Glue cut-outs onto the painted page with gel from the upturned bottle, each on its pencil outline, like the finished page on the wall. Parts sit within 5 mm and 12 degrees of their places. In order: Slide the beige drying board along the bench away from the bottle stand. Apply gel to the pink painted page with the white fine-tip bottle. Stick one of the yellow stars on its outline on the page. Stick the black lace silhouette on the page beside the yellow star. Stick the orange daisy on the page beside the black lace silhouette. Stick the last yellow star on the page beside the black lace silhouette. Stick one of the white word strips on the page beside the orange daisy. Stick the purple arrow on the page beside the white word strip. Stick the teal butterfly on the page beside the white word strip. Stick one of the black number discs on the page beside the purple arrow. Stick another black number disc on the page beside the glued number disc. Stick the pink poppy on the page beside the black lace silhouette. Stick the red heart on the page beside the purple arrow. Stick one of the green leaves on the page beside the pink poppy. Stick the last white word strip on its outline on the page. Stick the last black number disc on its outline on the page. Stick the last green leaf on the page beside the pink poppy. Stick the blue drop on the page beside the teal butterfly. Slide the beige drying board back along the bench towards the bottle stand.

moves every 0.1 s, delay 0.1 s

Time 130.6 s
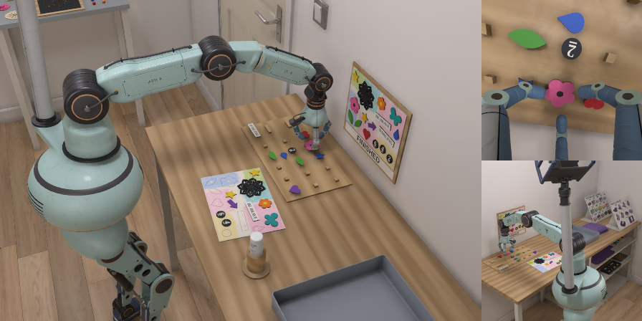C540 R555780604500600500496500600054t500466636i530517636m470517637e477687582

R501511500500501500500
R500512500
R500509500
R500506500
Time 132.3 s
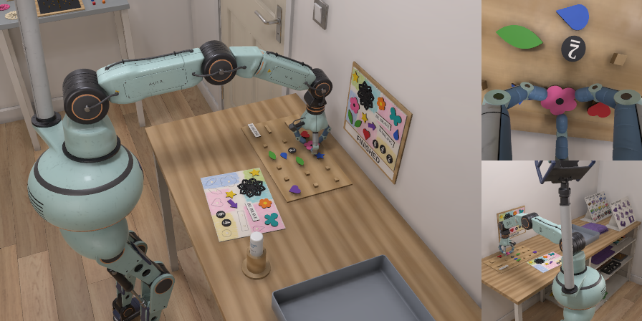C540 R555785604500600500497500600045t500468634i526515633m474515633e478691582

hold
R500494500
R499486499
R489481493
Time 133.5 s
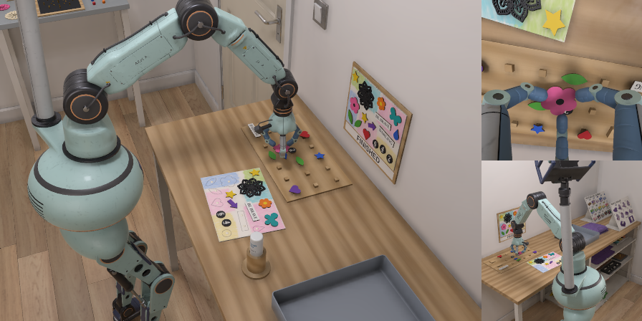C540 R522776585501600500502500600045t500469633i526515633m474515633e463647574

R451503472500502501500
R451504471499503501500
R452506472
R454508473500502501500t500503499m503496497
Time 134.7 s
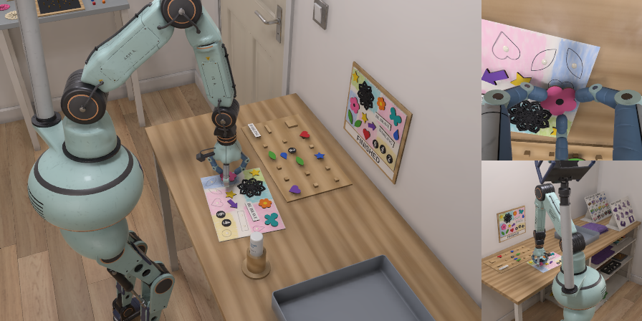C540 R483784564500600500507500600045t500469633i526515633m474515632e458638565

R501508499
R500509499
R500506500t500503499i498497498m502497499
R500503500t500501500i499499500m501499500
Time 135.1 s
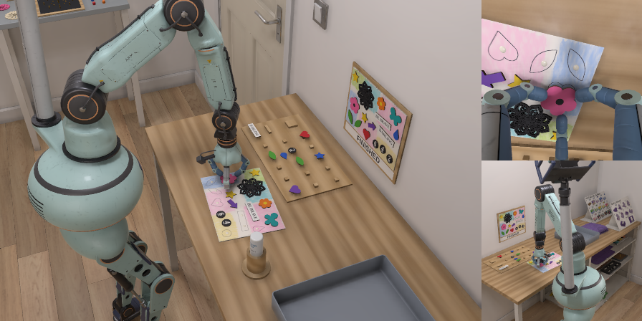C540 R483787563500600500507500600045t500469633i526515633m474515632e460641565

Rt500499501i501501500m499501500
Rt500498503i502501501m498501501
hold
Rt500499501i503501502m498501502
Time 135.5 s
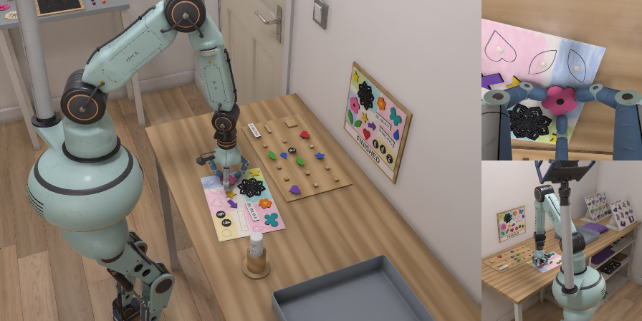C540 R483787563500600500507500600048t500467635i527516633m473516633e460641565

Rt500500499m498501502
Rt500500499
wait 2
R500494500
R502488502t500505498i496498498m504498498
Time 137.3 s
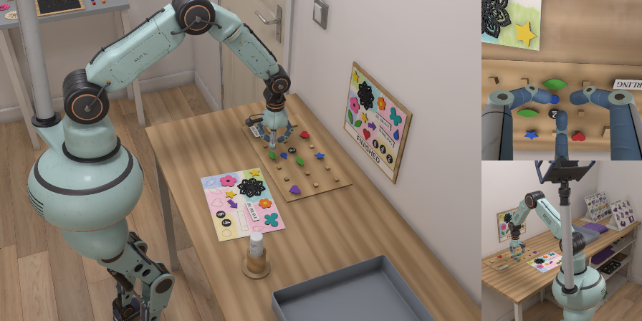C540 R526775598499600500514500599032t500475632i520511632m479512632e465654581

R539501534500502499500
R539503534501502499500
R537506532501502499500
R533508528
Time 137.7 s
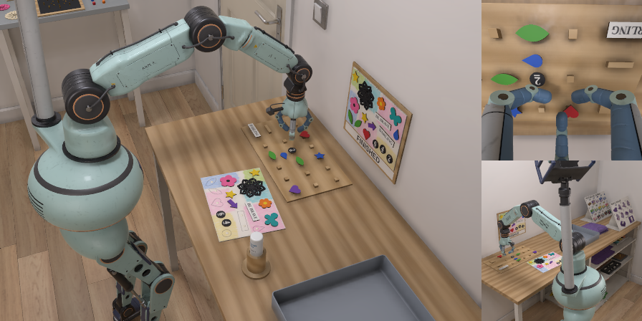C540 R542777612499600500517501599034t500475633i521512632m478513633e472672587

R525512521
R516513513
R508509507
hold
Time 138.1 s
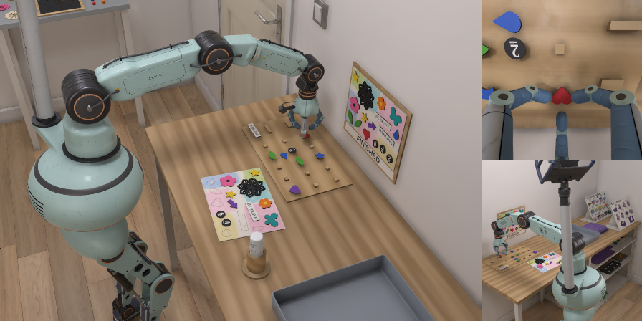C540 R550781619500600500517500599034t500475633i521512632m478513633e474688590

hold
hold
R501504499500501500500
R501508498
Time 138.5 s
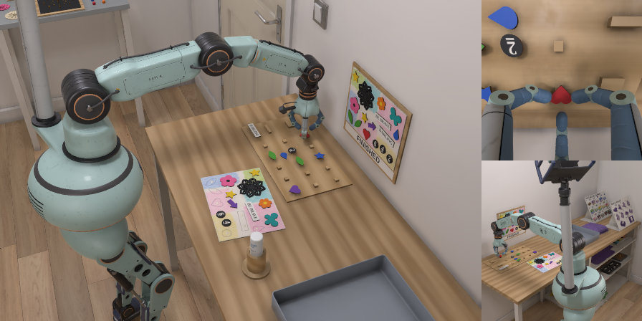C540 R550781619500600500517500599034t500475633i521512632m478513633e474688590

R500509499500501500500
R500507500
R500505500
hold
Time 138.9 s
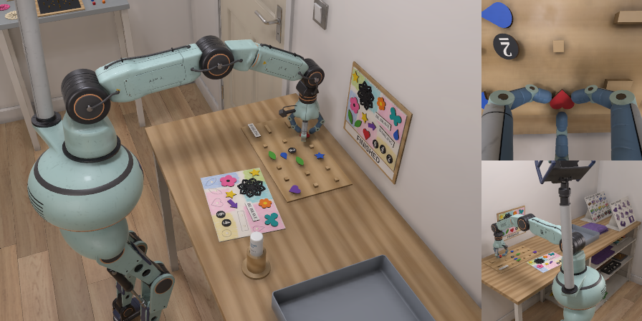C540 R550785618500600500519500598034t500475633i521512632m478513633e475691589

hold
Rt500507500i495497500m505497500
R500500500t500502500i499500500m501499500
Rt500503499i496498498m504498498
Rt500503500i496498500m504497500
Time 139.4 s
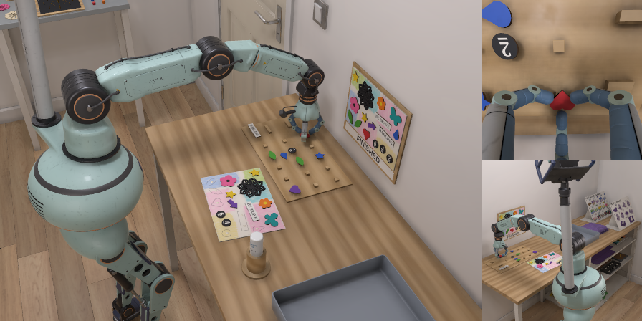C540 R550785618500600500519500598028t500479633i519511632m480511633e475691589

Rm504498500
Ri497498501m503498501
Rt500500499i499499499m501499499
Rt500502498i496498497m505497497
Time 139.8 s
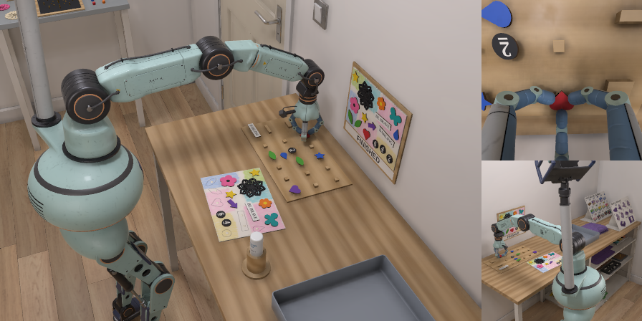C540 R550785618500600500519500598023t500481633i517510633m482510633e475691589

Rm505497496
hold
hold
R500494500
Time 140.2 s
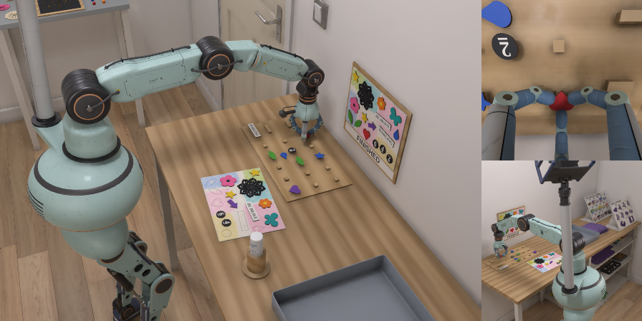C540 R550785618500600500519500598023t500480632i517509632m482510633e475691589

R499488499
R491483493
R482480486
R471482477500499500500
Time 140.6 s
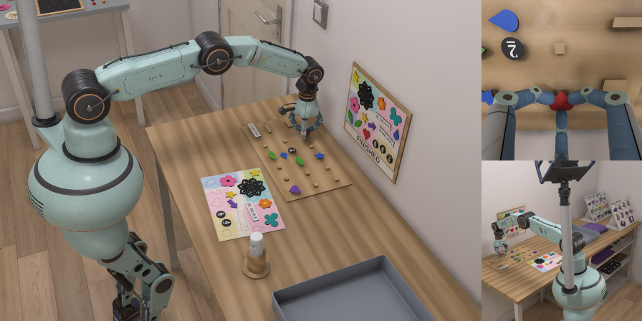C540 R548780616500600500518500598023t500480632i517509632m482510633e473678588

R464488471
R460491469500499501500
R459494469499499501500
R459496469499498501500
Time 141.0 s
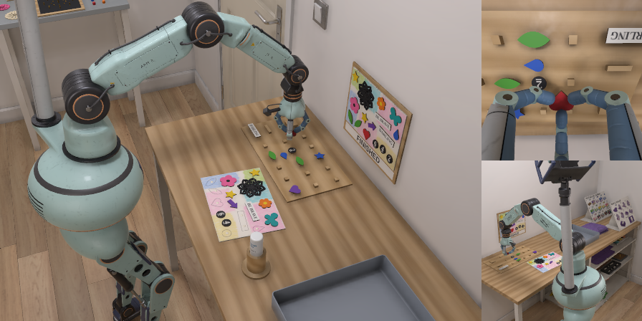C540 R532774605501600501517499599023t500480632i517509632m482510633e466656583

R460497469
R460499469500499501500
R460501468500499501500
R460503469
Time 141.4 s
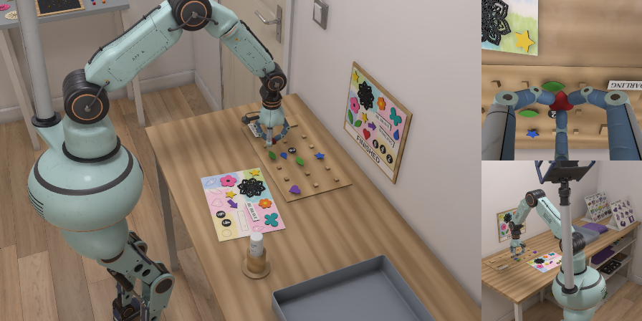C540 R514774591501600501515499599023t500480633i517509632m482510633e459643577

R463506471499499501500
R470512477
R480516484
R490512492
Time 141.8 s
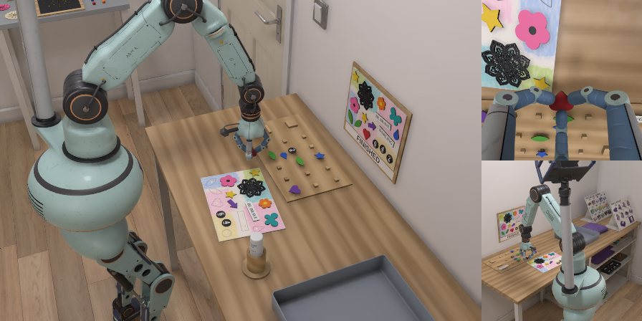C540 R501776581500600500514500599023t500480633i517509632m482510633e457639574

hold
hold
Rt500502499i495499497
B499499500
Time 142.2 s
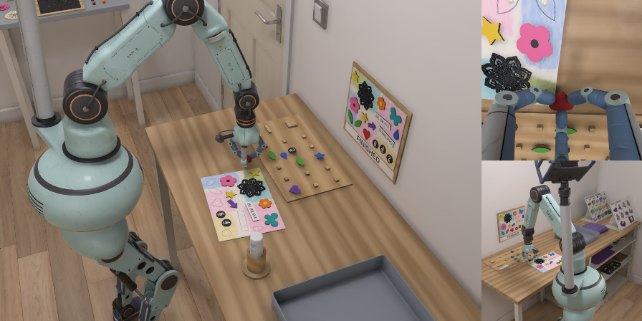C540 R498779579500600500514500599023t500480633i516509632m482510633e458640573

B491495500
B478489500
B466483499
B461480499
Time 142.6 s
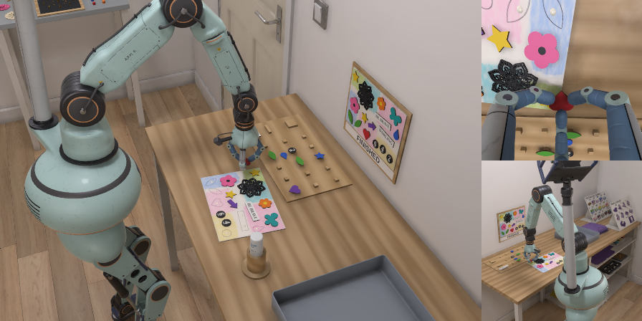C540 R496780574499600500514501599023t500480633i516509632m482510633e456640569

B465482499
B478488500
hold
hold
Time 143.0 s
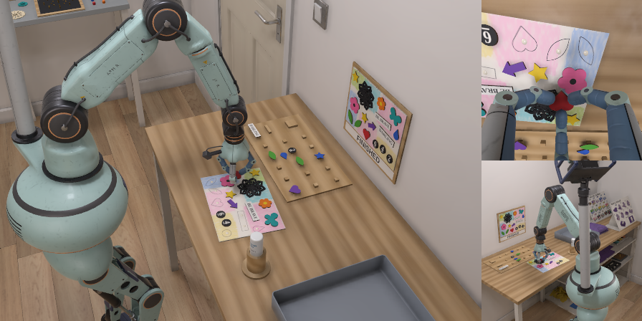C540 R489779559500600500514500599023t500480633i516509632m482510633e449640554

hold
hold
hold
hold
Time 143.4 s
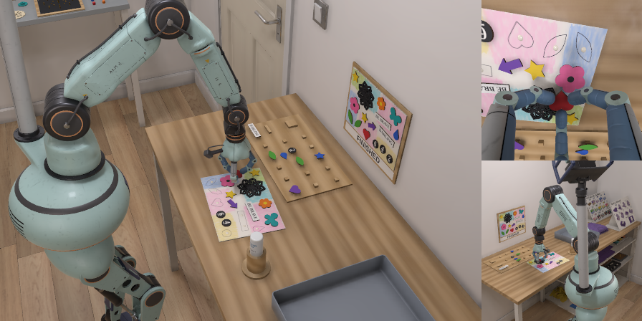C540 R490779560500600500514500599023t500480633i516509632m482510633e450640555

hold
R496491493
R489484484500499500500
R481489471
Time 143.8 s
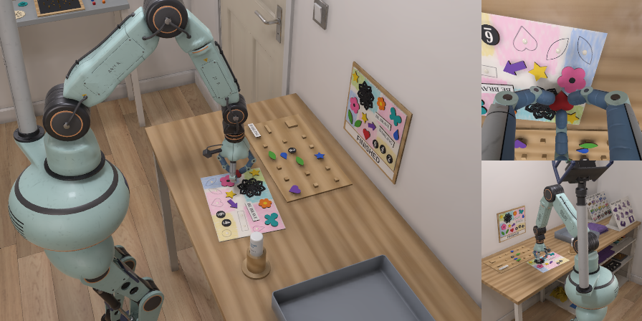C540 R489777558500600500514500599023t500480633i516509632m482510633e449639554

R476501463500498500500
R475510461
R477516464499498500500
R484519475
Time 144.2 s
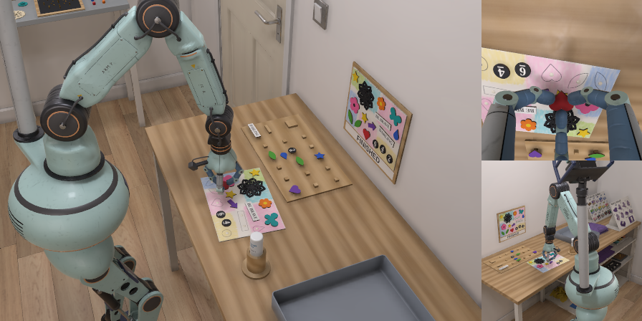C540 R477779542500600500511500599023t500480633i516509632m482510633e447635544

R491518486
R496512495
R499504499
hold
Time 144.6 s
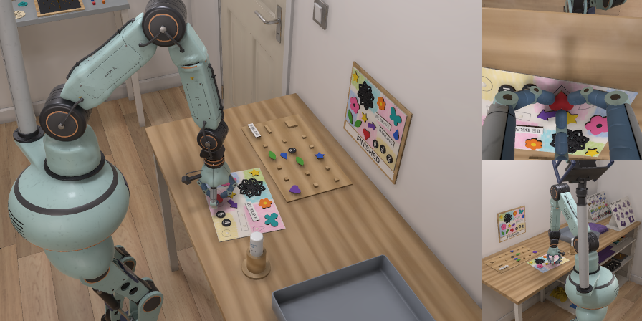C540 R475784538500600500510500599023t500480633i516509632m482510633e450638542

hold
R500505500
R500509500500499500500
R501509501
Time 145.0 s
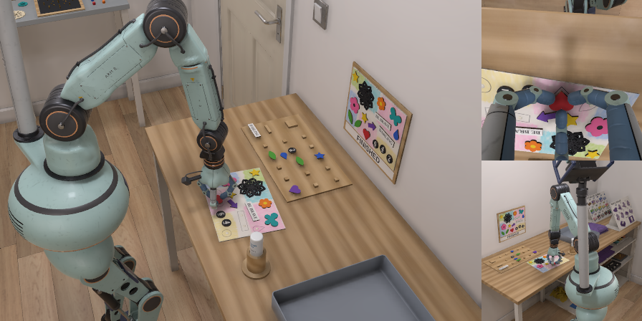C540 R475785538500600500510500599023t500480633i516509632m482510633e451639542

R501506501t500501500i496500498m505498497
R500504500i499500499m502499499
Rt500499500i501501500m499501500
Rt500497500i503502500m497502500
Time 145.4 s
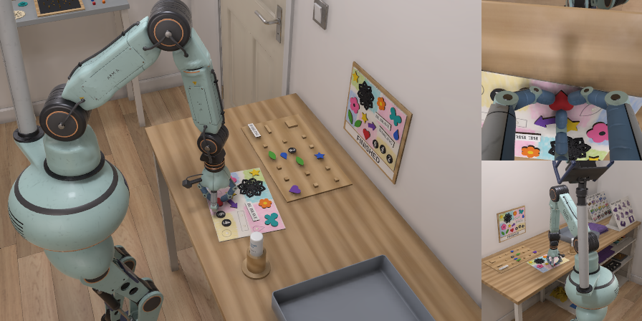C540 R475788538500600500509500600024t500480633i517509632m482510633e453642542

hold
Ri503501500m498501500
Ri502501500
hold
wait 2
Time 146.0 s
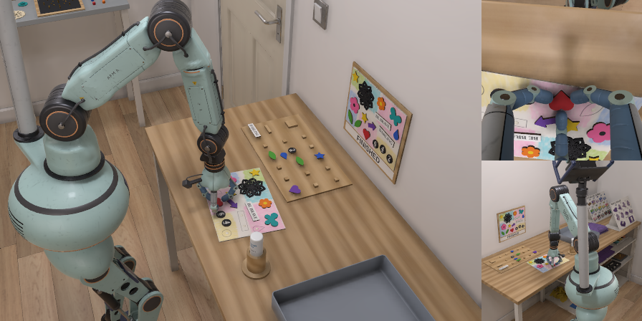C540 R475788538500600500509500600030t500477633i520511632m480511633e453642542

R500494500
R501487502500501500500t500497500i502501500m498502500
R507482509500504500500
R515480518500508500500i502501500
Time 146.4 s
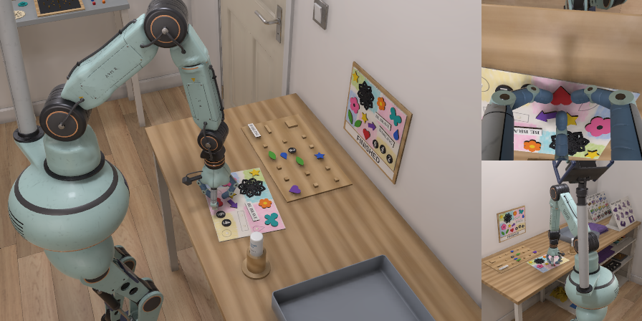C540 R476783540500600500512500599034t500475633i521512632m479512633e450638543

R521484525500513500500
R525489529501516500500
R524493528501517500500
R523495526500518500500
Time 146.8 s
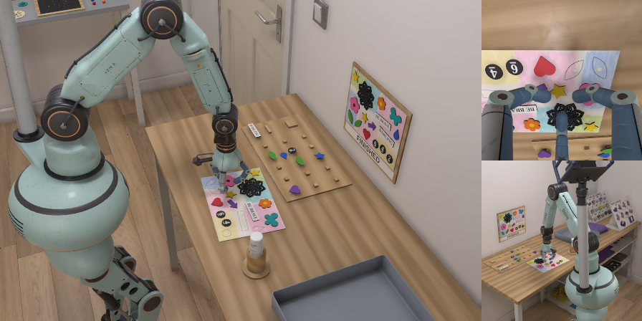C540 R486778551500600500533500594036t500474633i522513632m478513633e448637549

R521496525500518500500
R521497525501518500500
R521497524501518500500
R520498524501518500500
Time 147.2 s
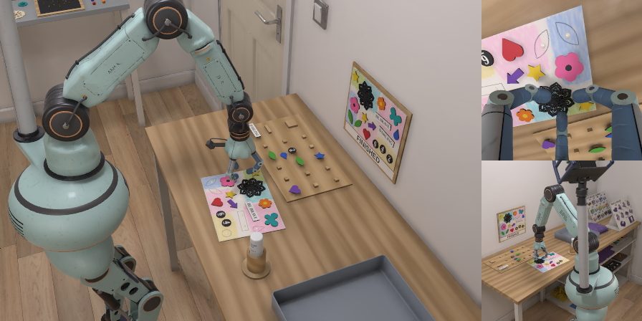C540 R495776561500600500558500582036t500474633i522513632m478513633e450640554

R520498524500518500500
R520498524500518500500
R520498524500517499500
R521499525501517499500
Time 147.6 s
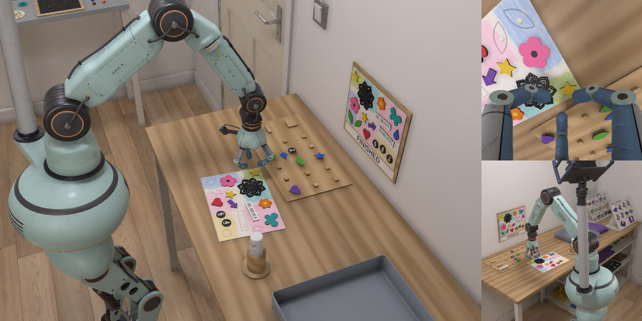C540 R504775572500600499577501564036t500474633i522513632m478513633e452645559

R523500526501518500500
R524502528500518500500
R525504530500516500500
R525507530501514500500
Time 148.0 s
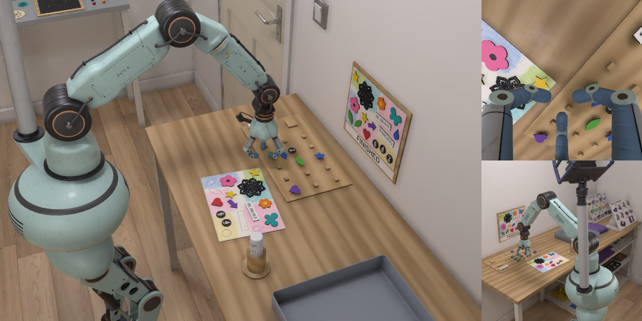C540 R515776584499600499591501541036t500474633i522513632m478513633e456653565

R519512522501509499500
R512515515
R506509507
hold
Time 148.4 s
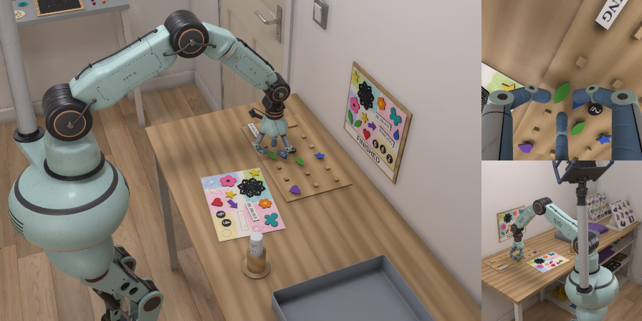C540 R521781591500600500594500534036t500474633i522513632m478513633e459662568

R500500499500500500500
hold
hold
R499505500
R499510500500499500500
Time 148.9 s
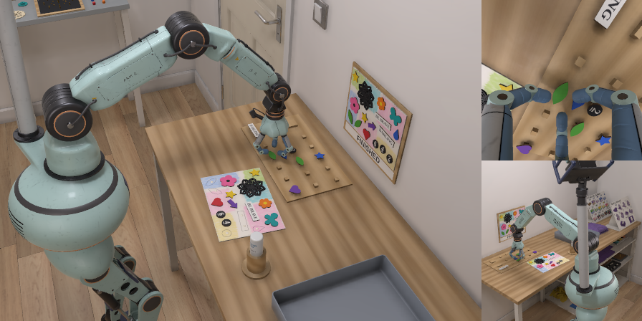C540 R521781591500600500594500534036t500474633i522513632m478513633e459662568

R499511501
R500509501
R500506500
hold
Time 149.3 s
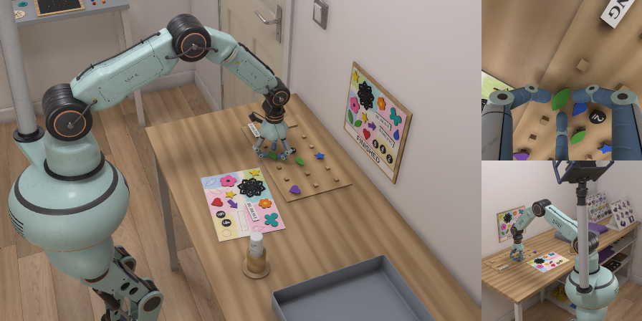C540 R521785591500600500594500535036t500474633i522513632m478513633e460665569

R500501500
Rt500507500i495497500m505497500
Rt500502499i499499499m501499499
Rt500504498i496498498m504497498
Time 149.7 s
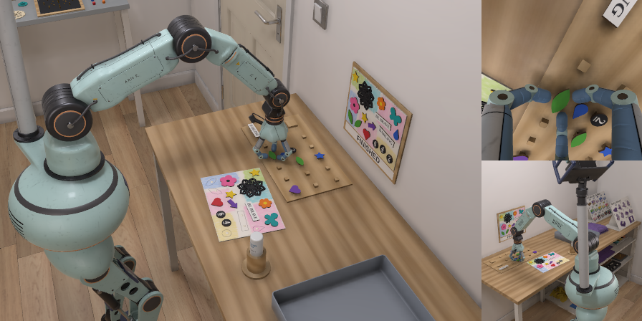C540 R521786591500600500594500535034t500475633i522512632m478513633e460665569

Rt500504500i496498500m504497500
Rt500507501m504498501
Rt500503501m503498501
Rt500499499i499499499m501499499
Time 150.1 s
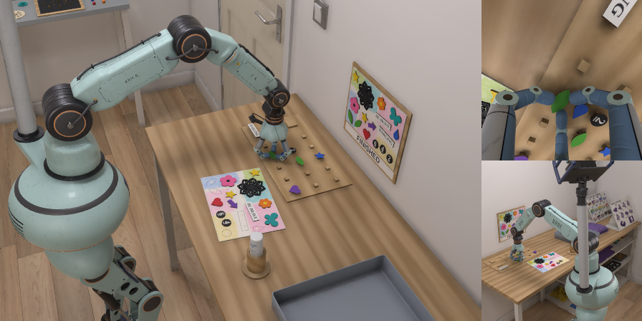C540 R521785591500600500594500535024t500481633i518511633m483510633e460665569

Rt500500498i496497497m503497497
Rt500501498m504497497
Rt500503499i496497498m504497498
hold
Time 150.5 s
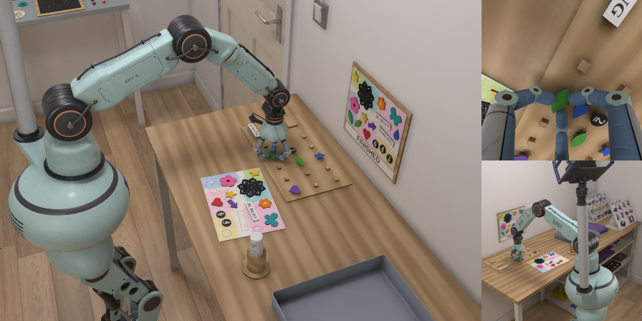C540 R521786591500600500594500535022t500480632i516510631m484509632e460665569

hold
R500495500i498498499
R499489499500499500500t500504498
R494484496500495500500
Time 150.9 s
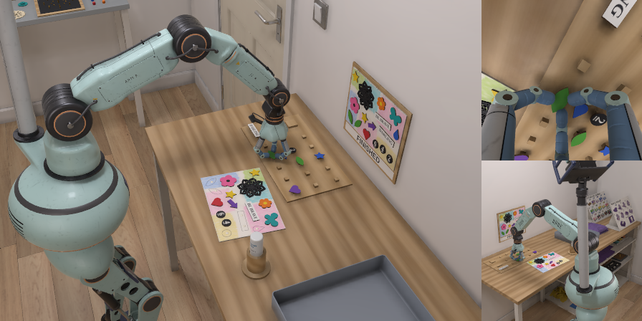C540 R521784591500600500594500535021t500480633i516509632m485509632e460663569

R488482493500489500500
R484486491500485500500
R483492490500483500500
R483496490500482500500
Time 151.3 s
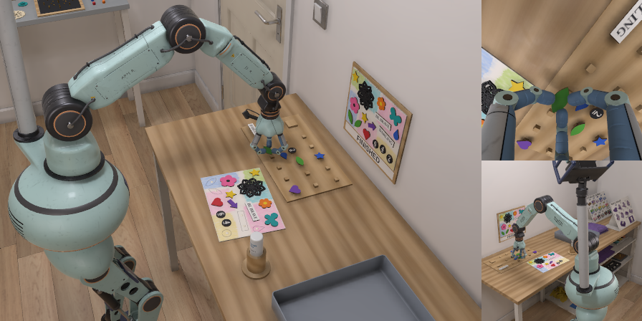C540 R515778588500600500586500551021t500480633i516509632m485509632e456654567

R484497491500482500500i498497499m502497499
R484498492500482500500
R485499492499482501500
R486499492499482501500
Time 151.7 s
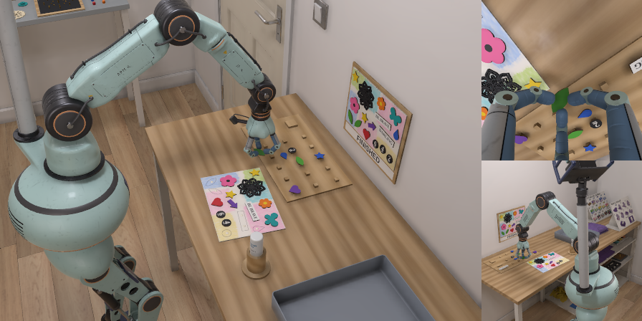C540 R508777584500600500569500572021t500480633i516509632m485509632e453649565

R486499492500482500500
R487499492500482500500
R487499493500482500500
R487500493500483500500
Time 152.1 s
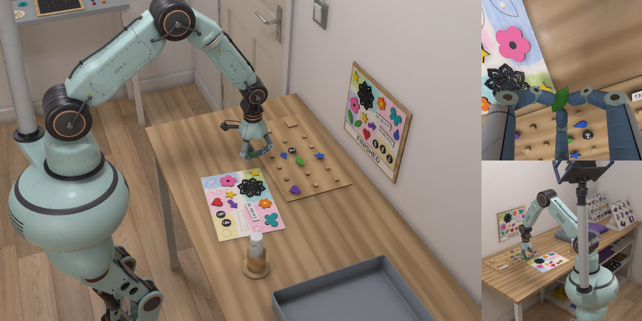C540 R502776581500600500547500588021t500480633i516509632m485509632e451645564

R487500493500483500500i499497499m501497499
R487501492499482500500
R487501492499482500500
R487500493500482501500
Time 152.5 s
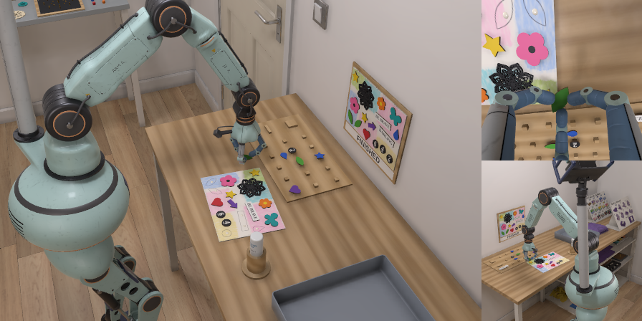C540 R496777577500600500522500598021t500480633i516509632m485509632e449642563

R487500493500482501500
R487501492500482500500
R487501492500482500500
R487501493500482500500
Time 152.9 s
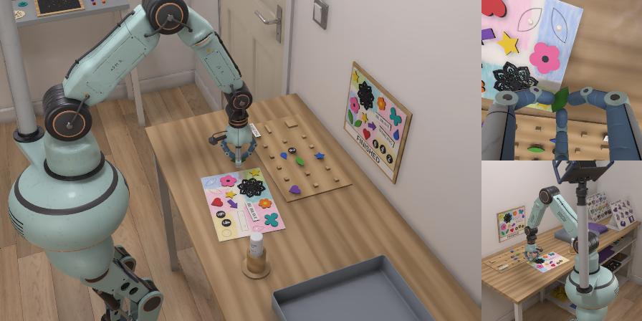C540 R491777574500600500495500600021t500480633i516509632m485509632e447640561

R486501493500482500500
R486501492500482500500
R486501492500483500500
R486502492500482500500
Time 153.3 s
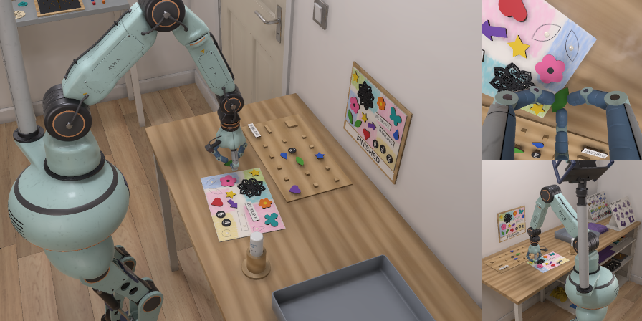C540 R485777571500600500468500595021t500480633i516509632m485509632e445638560

R485502491499482500500
R484503491499482500500
R483504490500482500500
R482505489500482500500
